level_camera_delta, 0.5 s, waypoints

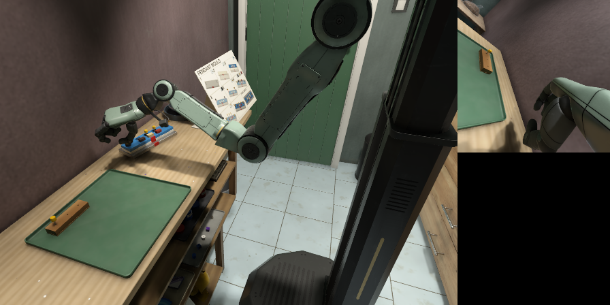R -408 478 828, -44 89 11, -83 -36 -43, 12, tips 23 34 129, 23 78 131, 8 52 89, -13 48 80. Base. Camera 585, -1 54 84, 100 2 0

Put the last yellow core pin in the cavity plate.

R448505305508503475500t500500500i500500500m500500500r500500500 B500500500
